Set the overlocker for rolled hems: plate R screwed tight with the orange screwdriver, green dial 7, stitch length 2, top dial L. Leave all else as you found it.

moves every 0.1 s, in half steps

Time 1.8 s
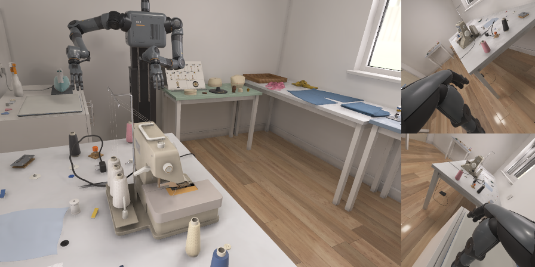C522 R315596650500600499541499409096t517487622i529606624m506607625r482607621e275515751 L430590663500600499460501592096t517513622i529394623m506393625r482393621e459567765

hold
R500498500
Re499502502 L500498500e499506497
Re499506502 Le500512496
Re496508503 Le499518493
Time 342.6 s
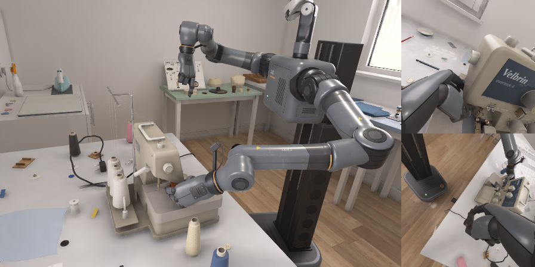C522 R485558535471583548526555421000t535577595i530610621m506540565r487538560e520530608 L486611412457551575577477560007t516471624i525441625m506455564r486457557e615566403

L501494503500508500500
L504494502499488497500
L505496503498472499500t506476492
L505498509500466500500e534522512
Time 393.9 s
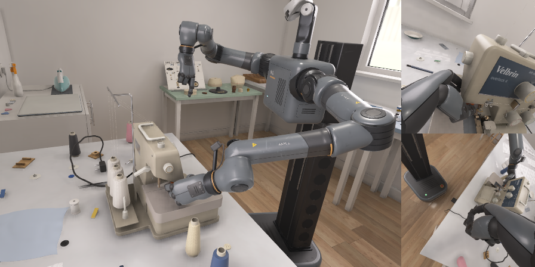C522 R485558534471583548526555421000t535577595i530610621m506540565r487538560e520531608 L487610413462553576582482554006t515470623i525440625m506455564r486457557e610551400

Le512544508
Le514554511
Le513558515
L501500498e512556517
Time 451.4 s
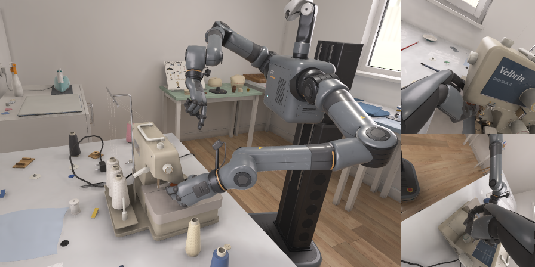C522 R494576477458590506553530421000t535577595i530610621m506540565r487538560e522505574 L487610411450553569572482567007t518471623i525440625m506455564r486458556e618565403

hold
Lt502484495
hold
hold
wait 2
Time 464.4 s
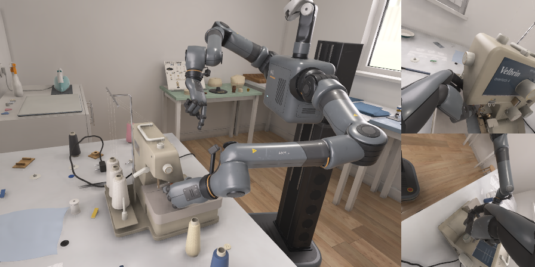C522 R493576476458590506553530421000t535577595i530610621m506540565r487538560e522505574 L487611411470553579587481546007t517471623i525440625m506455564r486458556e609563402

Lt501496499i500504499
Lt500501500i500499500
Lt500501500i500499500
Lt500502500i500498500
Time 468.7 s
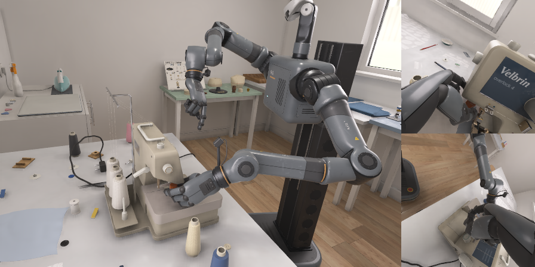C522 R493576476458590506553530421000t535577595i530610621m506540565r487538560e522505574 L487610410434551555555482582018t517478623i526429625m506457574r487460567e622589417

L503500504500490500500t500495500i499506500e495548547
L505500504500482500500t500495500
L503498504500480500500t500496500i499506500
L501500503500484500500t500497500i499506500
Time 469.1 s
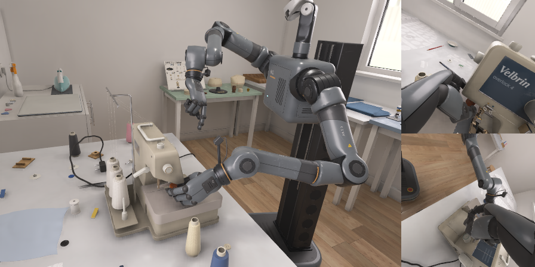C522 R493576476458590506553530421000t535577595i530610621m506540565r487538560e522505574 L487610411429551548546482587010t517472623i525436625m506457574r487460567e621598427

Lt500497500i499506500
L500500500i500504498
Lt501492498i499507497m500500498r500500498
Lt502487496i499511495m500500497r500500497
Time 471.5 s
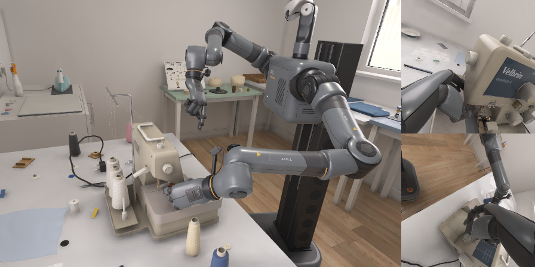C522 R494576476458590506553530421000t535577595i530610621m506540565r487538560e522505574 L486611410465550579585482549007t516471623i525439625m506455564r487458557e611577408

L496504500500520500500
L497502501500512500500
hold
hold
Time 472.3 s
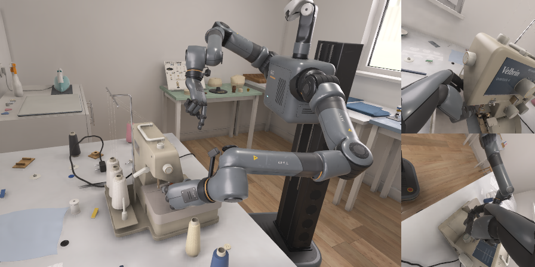C522 R494576477458590506553530421000t535577595i530610621m506540565r487538560e522505574 L486611411473551582590482541007t516471623i525440625m506455564r487458557e607578408

L497502501t502490498i499509497
L497502501501498498500t501497499i500503499
L498502499t500501500i500499500
L498500499500498500500t500501500
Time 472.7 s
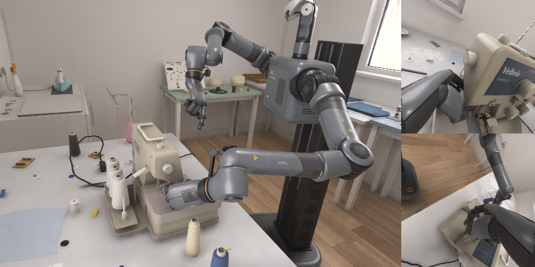C522 R494576476458590506553530421000t535577595i530610621m506540565r487538560e522505574 L486611410472550582589482542010t515473623i525439625m506455564r487458557e608578408

Lt500501500i500498500
L500500500500496500500t500502500i500498500
L502500501499488497500t501505500i501493500m500500502r500501501
L504498502499480497500t502507500i501493500m500500506r500501505
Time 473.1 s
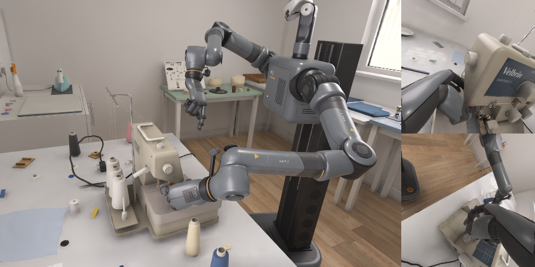C522 R493576476458590506553530421000t535577595i530610621m506540565r487538560e522505574 L486611410467551580586481547016t516477623i525434625m506456565r487458558e610577408

L505498503500474500500r500501505
L506500501500470500500t501500500i500497500m500500506r500501506
L506500501500468500500m500500505r500501505
L505500504500470500500m500501505
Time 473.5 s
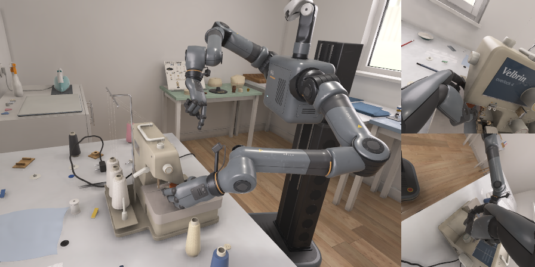C522 R493576476458590506553530421000t535577595i530610621m506540565r487538560e522505574 L487611410451551570574481565019t517479623i526430625m506456573r487460565e617574407

L504500506500470500500r500500502
L504500506502468501500r500500501
L505498503501470503500
L504498502499474502500
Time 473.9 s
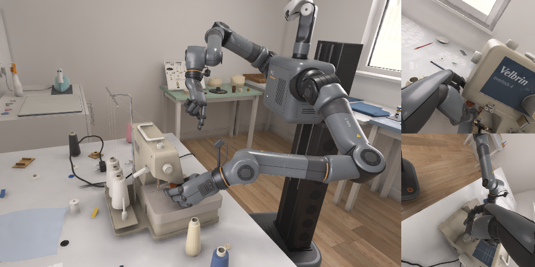C522 R493576476458590506553530421000t535577595i530610621m506540565r487538560e522505574 L487611411438550560560481578019t517478623i526430625m506457575r487460566e622584414

hold
L500500500500494500500
hold
hold
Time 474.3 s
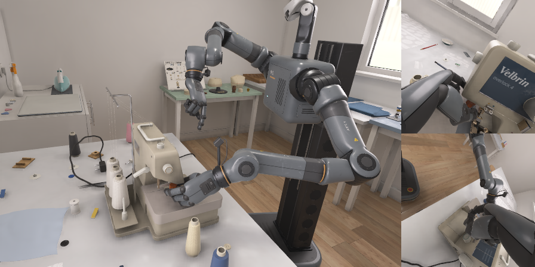C522 R493576476458590506553530421000t535577595i530610621m506540565r487538560e522505574 L487610411434550555554481582019t517478623i526430625m506457575r487460566e622589417

hold
L499500502500494500500t500498500i500503500
L501500503500486500500t500496500i500505500
L501500503500480500500t500496500i500505500
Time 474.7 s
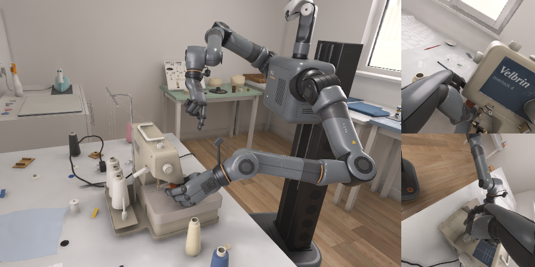C522 R493576476458590506553530421000t535577595i530610621m506540565r487538560e522505574 L487611411430550551549481585014t517476623i525433625m506457575r487460566e622592420

L501498503500478500500t500496500i500505500
L501500503500482500500t500497500i500505500
L501500503t499497500i499505500
Lt499496500i499506500
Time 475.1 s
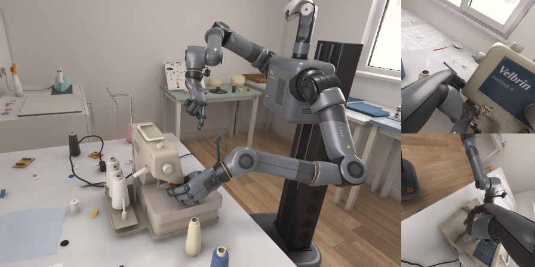C522 R493576477458590506553530421000t535577595i530610621m506540565r487538560e522505574 L487610411425550544540481590009t517473624i525438625m506457575r487460566e621598427

Lt500497499i500504498
L500502500t502489497i499511495m500500498r500500498
Lt503481494i499518492m500500497r500500497
L498502499500510500500t503480494i499518493m500500497e504478478
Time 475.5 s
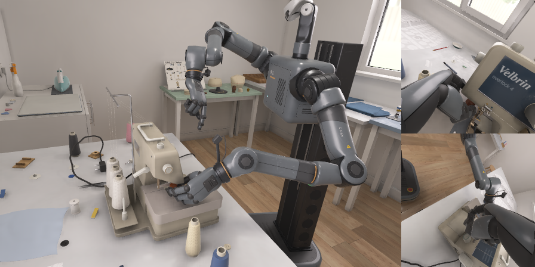C522 R493576477458590506553530421000t535577595i530610621m506540565r487538560e522505574 L487611411426550544541481589006t516471623i525440624m506457572r487460564e621598427

L497502496500522500500i499518493m500500497r500500497e506456456
L498504495498528499500m500500497r500500497
L497504496500530500500m500500497
L495504497500532500500m500500497r500500497
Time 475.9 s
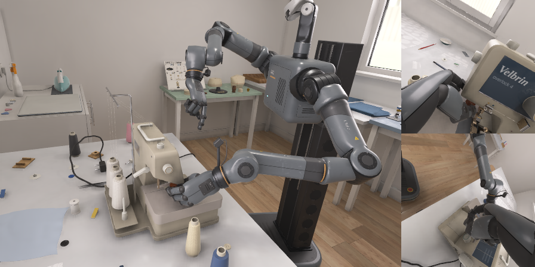C522 R494576476458590506553530421000t535577595i530610621m506540565r487538560e522505574 L487611411436550559558482579006t516471623i525440624m506457569r487460561e622587416

L495504496501534498500
L497504496501534498500m500500497r500499497e475394437
L495504496498532499500
L495504496498530499500
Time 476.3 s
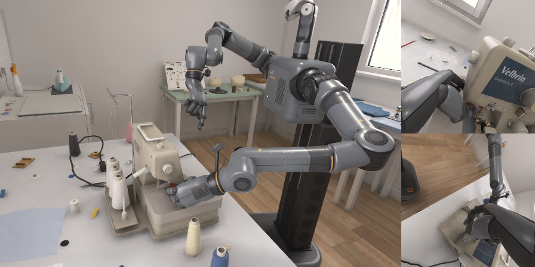C522 R494576476458590506553530421000t535577595i530610621m506540565r487538560e522505574 L486611411450550571574482565007t517471623i525440624m506457566r487459558e617568404

L496504498500526500500t503480494m500499498r500499499
L498502499500516500500
hold
Le496496498
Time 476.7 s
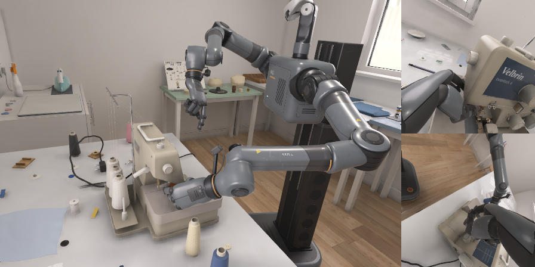C522 R494576476458590506553530421000t535577595i530610621m506540565r487538560e522505574 L486611410459550576581482556007t517471623i525440624m506456564r487458557e614568404

hold
hold
hold
L498504499501508498500
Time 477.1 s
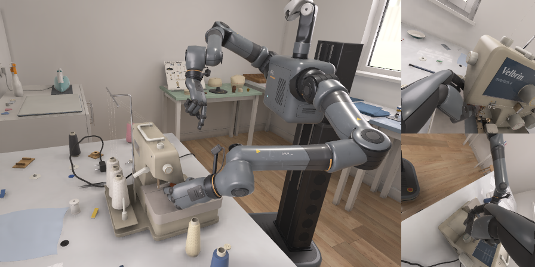C522 R494576477458590506553530421000t535577595i530610621m506540565r487538560e522505574 L486611410460551576581482555007t517471623i525440624m506456564r487458557e614567404

L497504501500514500500
L496504500500516500500
L497504501500516500500
L497502501500512500500
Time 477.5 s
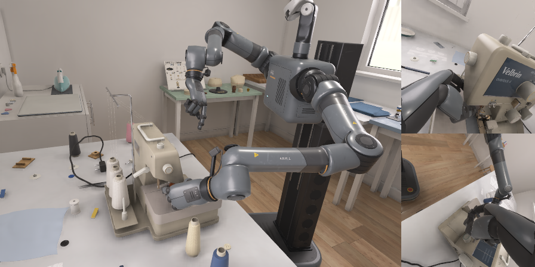C522 R494576477458590506553530421000t535577595i530610621m506540565r487538560e522505574 L486611411468550580587482546007t517471623i525440624m506456564r487458557e610571405

hold
hold
L500504500
hold
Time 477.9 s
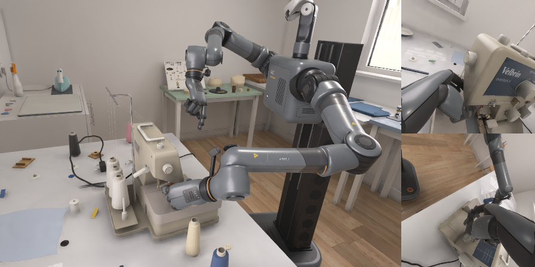C522 R494576477458590506553530421000t535577595i530610621m506540565r487538560e522505574 L486611411469550581587482545007t517471623i525440624m506456564r487458557e609571405

hold
L500504500499494497500
L500502500499488497500
L503502499500486500500
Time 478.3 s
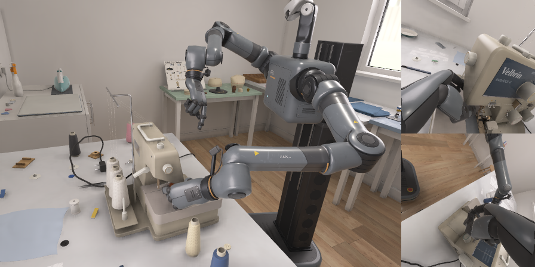C522 R494576477458590506553530421000t535577595i530610621m506540565r487538560e522505574 L486611410465551579585481550007t516471623i525440624m506456564r487458557e611570404

L502502501500488500500
L501502503500492500500
hold
hold
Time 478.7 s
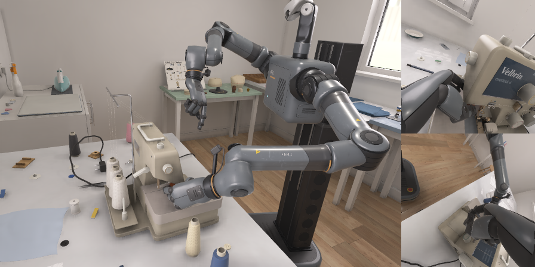C522 R494576477458590506553530421000t535577595i530610621m506540565r487538560e522505574 L486611411461550577582482554007t516471623i525440624m506456564r487458557e613568404

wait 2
Lt502490498i499509497
L500502500500498500500t501500500i500501500
Lt500501500i500499500
L500500500500498500500t500501500i500499500
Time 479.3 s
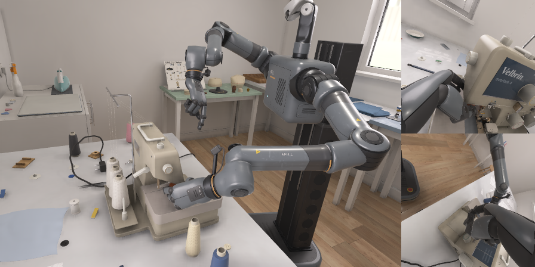C522 R493576476458590506553530421000t535577595i530610621m506540565r487538560e522505574 L486611410460550577582482555009t517473623i525438625m506456564r487458557e613567404

L500500500500498500500t499502500i500498500
L500500500500494500500i500498500
L503500499498484499500t500506500i501493500m500501504r500501504
L504498500498474499500t501504500m500500506r500501505
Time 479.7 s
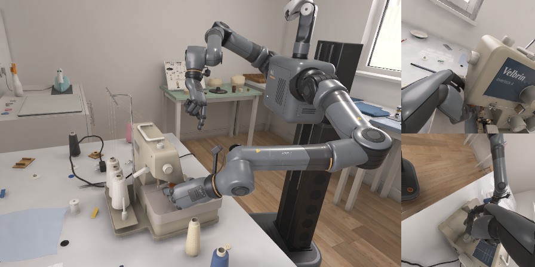C522 R493576476458590506553530421000t535577595i530610621m506540565r487538560e522505574 L486611410456551574578481560013t516475623i525435625m506456565r487458558e615565403

L505498507500472500500t501502500m500500506r500501505
L504498511502474501500i500498500m500500506r500501505e532562526
L502498505502472501500i500499500m500500505r500501505e532600544
L504500500500468500500
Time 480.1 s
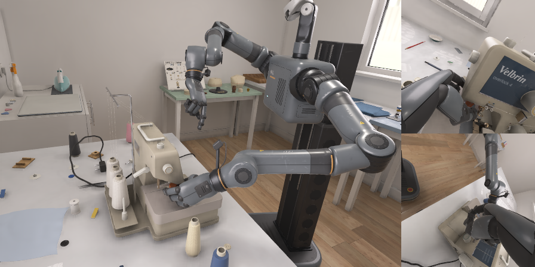C522 R493576476458590506553530421000t535577595i530610621m506540565r487538560e522505574 L487611411442551564565481574018t517477623i526430625m506456573r487460565e620573407

L504500500499472502500m500500502
L502498501499484502500
hold
hold
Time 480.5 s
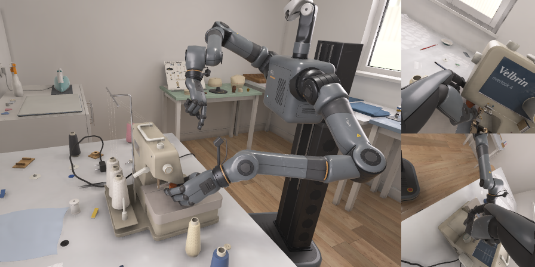C522 R494576477458590506553530421000t535577595i530610621m506540565r487538560e522505574 L487610411434551556555482582018t517477623i526430625m506456575r487460567e623584414

hold
hold
L496502498502512501500
L494502499504524502500
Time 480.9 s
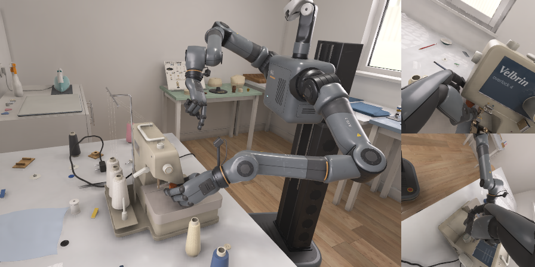C522 R494576477458590506553530421000t535577595i530610621m506540565r487538560e522505574 L487611411436550558557481580018t517477623i526430625m506456575r487460567e622581412

L493500497501528503500
L495500496502526501500
L500498496500516500500
hold
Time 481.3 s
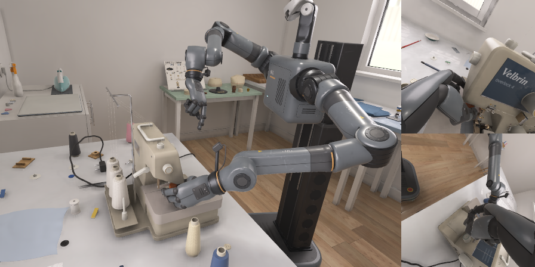C522 R493576476458590506553530421000t535577595i530610621m506540565r487538560e522505574 L486611410446549569571482568018t517477623i526430625m506456575r487460567e617564403

hold
L500500500
Lt500498500i500503500
Lt500495500i500505500
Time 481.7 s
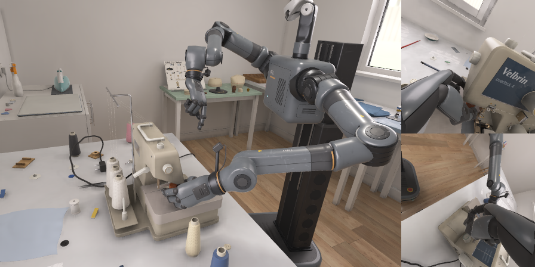C522 R493576476458590506553530421000t535577595i530610621m506540565r487538560e522505574 L486611410447549569571481568016t517476623i525431625m506456575r487460567e617563403

hold
Lt500496500i500505500
Lt500497500i500505500
Lt500497500i500505500
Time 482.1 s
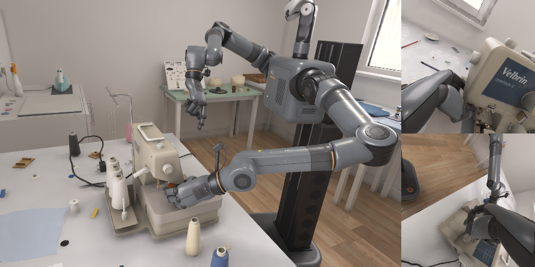C522 R493576476458590506553530421000t535577595i530610621m506540565r487538560e522505574 L486611410447549569571481568009t517472623i525437625m506456575r487460567e617563403

Lt500501500i500501500
Lt501492498i500508497m500500499r500499499
Lt502482495i499517493m500500497r500500497
Lt502476492i498522490
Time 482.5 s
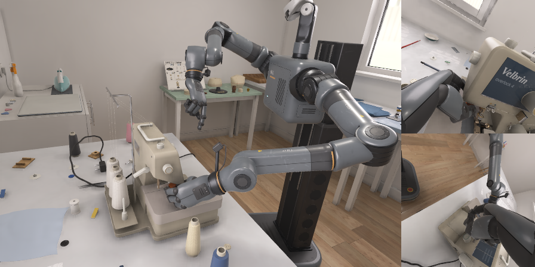C522 R493576476458590506553530421000t535577595i530610621m506540565r487538560e522505574 L486611410447549569571481568007t516471623i525440624m506456573r487460565e617563403

Lt503476492m500500497r500500497
L500500500t504476492i498521491m500500497r500500497
Lm500500497r500500497
Lm500500497r500500497
Lm500500497r500500497
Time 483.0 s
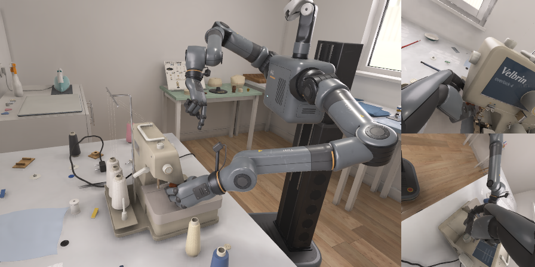C522 R494576476458590506553530421000t535577595i530610621m506540565r487538560e522505574 L486611411447549569571481568006t515471623i525441624m506456568r487460560e617563403

L500502500
Lm500500497r500499498
hold
L501504498500502500500t506476491m500500497r500499499
L499506497500512500500e479464488
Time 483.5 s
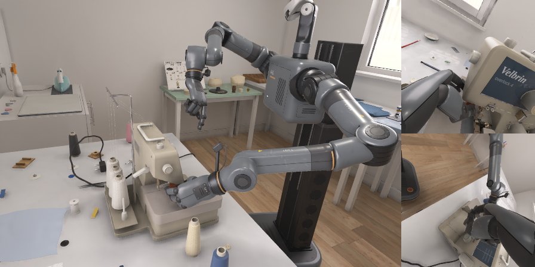C522 R494576477458590506553530421000t535577595i530610621m506540565r487538560e522505574 L486611411447549569571481568006t515471623i525440624m506456565r487459558e617563403

L497504496500520500500m500499499r500499499
L495504496501526498500
L495504497501530498500
L496504500500532500500
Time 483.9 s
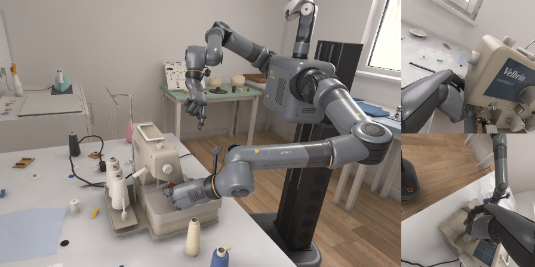C522 R494576477458590506553530421000t535577595i530610621m506540565r487538560e522505574 L486611410460549577582481555006t516471623i525440624m506455564r487458557e612564402

L497504501500530500500
L497502501500522500500
hold
hold
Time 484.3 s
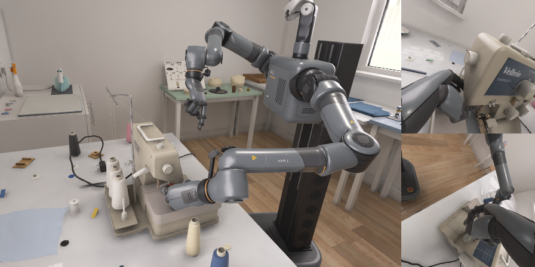C522 R494576477458590506553530421000t535577595i530610621m506540565r487538560e522505574 L486611411472549582589482542006t516470623i525440624m506455564r487458557e607570404

L500504500
hold
hold
L498504499501508498500
L498504499500514500500
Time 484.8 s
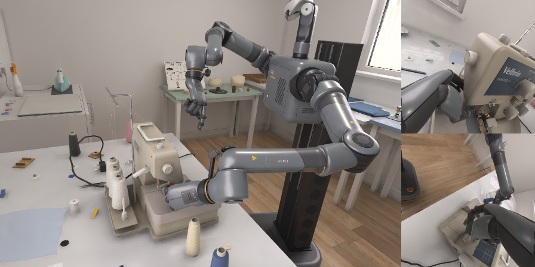C522 R494576477458590506553530421000t535577595i530610621m506540565r487538560e522505574 L486611411473549583590481540006t516470623i525440624m506455564r487458557e607570405

L498502499500512500500
hold
hold
hold
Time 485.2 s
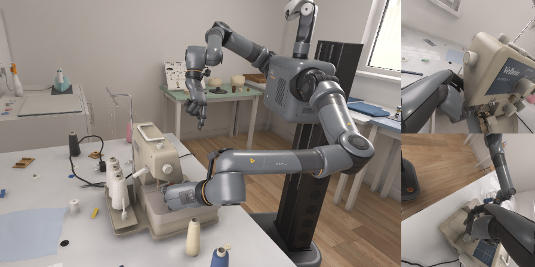C522 R494576476458590506553530421000t535577595i530610621m506540565r487538560e522505574 L486611411477549584592482536006t515470623i525440624m506455564r487458557e605572405

hold
L496504500499508497500
L496504500499514497500
L497504501499512497500
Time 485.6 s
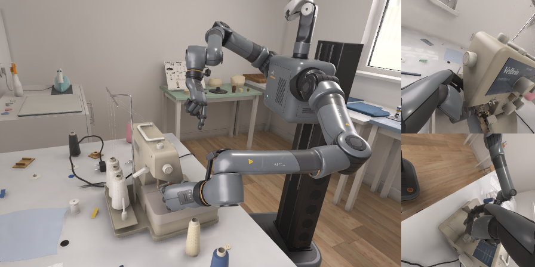C522 R494576477458590506553530421000t535577595i530610621m506540565r487538560e522505574 L486611410481549585593482531006t515470623i525440624m506455564r487458557e602572405

hold
Lt506476492r500499500
hold
hold
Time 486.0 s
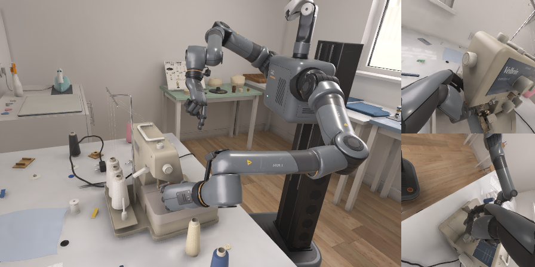C522 R494576476458590506553530421000t535577595i530610621m506540565r487538560e522505574 L486611410483549585594482530006t516470623i525440624m506455564r486457557e601572406

L497504501501510498500
L496502500501516498500
L496502500498512499500
hold
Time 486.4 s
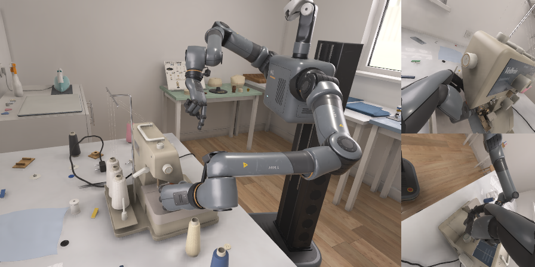C522 R493576476458590506553530421000t535577595i530610621m506540565r487538560e522505574 L486611410489549587596482522006t516471623i525440624m506455564r486457557e598573406

L499502502
hold
hold
L499504502501494498500
L502502501501486498500t507476492
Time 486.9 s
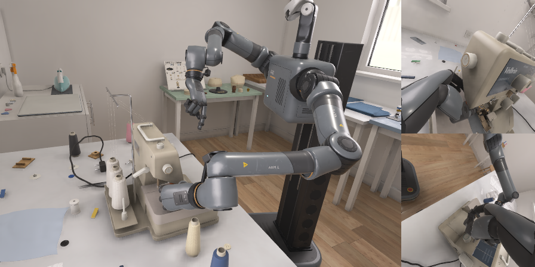C522 R494576476458590506553530421000t535577595i530610621m506540565r487538560e522505574 L486611410488549587595482524006t516471623i525440624m506455564r486457557e598573406

L502502501498484499500
L501502503498486499500
hold
hold
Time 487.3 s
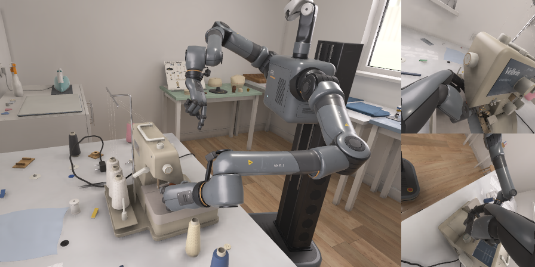C522 R494576476458590506553530421000t535577595i530610621m506540565r487538560e522505574 L486611410480548585593482532006t516471623i525440624m506455564r486457557e603572405

L500502504498498499500
hold
hold
Lt505482494i499516493
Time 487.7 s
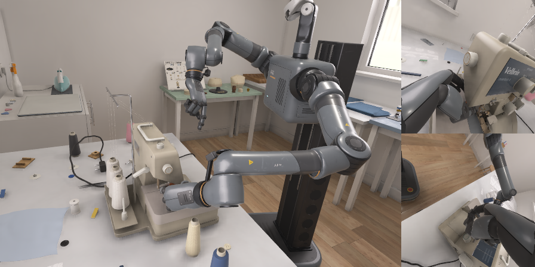C522 R494576476458590506553530421000t535577595i530610621m506540565r487538560e522505574 L486611410480548585593482533006t516471623i525440624m506455564r486457557e603572405

L501500503499496497500t502494498i500506498
Lt500501500i500499500
Lt500501500i500499500
L499498502498498499500t501502500i500498500
